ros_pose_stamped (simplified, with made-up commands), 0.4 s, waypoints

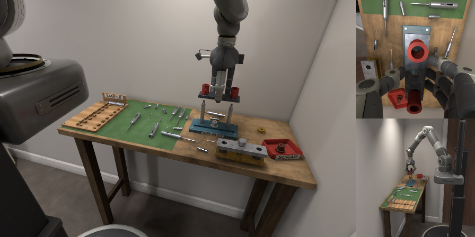R 477 -402 989, 0 -1 -100, 99 -11 0, 38, tips 0 -31 175, 30 30 178, 0 30 178, -30 30 178. Base. Camera -189 -354 1254, 85 14 -51, 18 -98 2
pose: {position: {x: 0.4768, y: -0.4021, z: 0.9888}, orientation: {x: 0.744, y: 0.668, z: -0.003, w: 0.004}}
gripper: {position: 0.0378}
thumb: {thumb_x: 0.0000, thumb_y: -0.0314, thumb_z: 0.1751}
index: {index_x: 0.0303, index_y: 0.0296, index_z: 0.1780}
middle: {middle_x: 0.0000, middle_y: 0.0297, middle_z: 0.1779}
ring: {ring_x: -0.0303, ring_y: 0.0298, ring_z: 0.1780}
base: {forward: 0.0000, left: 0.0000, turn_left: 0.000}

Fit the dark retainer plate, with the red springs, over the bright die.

pose: {position: {x: 0.4757, y: -0.4001, z: 0.9250}, orientation: {x: 0.741, y: 0.672, z: -0.002, w: 0.002}}
gripper: {position: 0.0230}
thumb: {thumb_x: 0.0000, thumb_y: -0.0046, thumb_z: 0.1651}
index: {index_x: 0.0303, index_y: 0.0145, index_z: 0.1736}
middle: {middle_x: 0.0000, middle_y: 0.0140, middle_z: 0.1735}
ring: {ring_x: -0.0303, ring_y: 0.0141, ring_z: 0.1737}
base: {forward: -0.0002, left: 0.0000, turn_left: 0.000}
